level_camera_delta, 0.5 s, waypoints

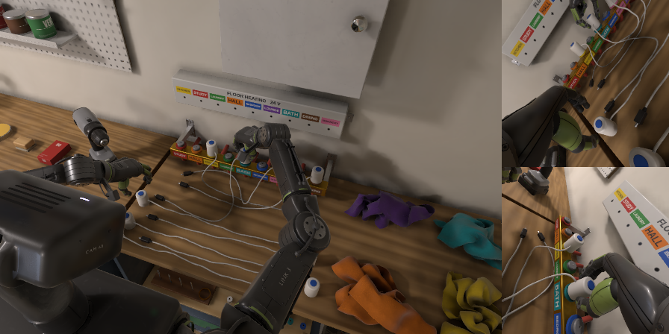R -8 749 785, 0 98 22, -66 -17 74, 27, tips 13 24 124, 24 66 125, 5 66 125, -11 43 55, -22 42 51. L -344 791 678, -2 98 21, -69 14 -71, 51, tips 15 -14 125, 24 -80 125, 6 -80 125, -10 -40 66, -22 -39 59. Base. Camera 875, 1 72 70, 100 -1 0

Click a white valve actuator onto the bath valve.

R500524498499500500486t505530490i498485495m500486494r500499500l500500500 L500501501499499499501t500500499i500500500m500500500r500500500l500500500 B500500500
